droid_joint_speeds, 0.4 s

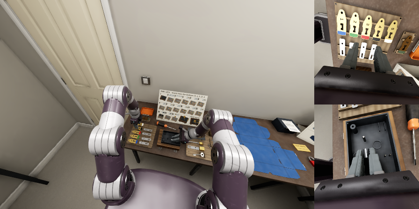R joints -1 53 28 86 77 46 18, 440 -24 957, -2 70 -71, 100 3 0, 17. L joints 13 33 26 91 0 30 -102, 459 277 1031, 0 0 -100, 100 2 0, 38. Torso joints 864. Base. Camera 23 18 1743, 69 15 -70, 22 -98 0

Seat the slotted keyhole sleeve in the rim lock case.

[0.01, -0.02, 0.00, 0.02, -0.01, 0.00, 0.01, 1.00, 0.00, 0.00, 0.00, 0.00, 0.00, 0.00, 0.00, 0.59, 0.000, 0.000, 0.000, 0.000]
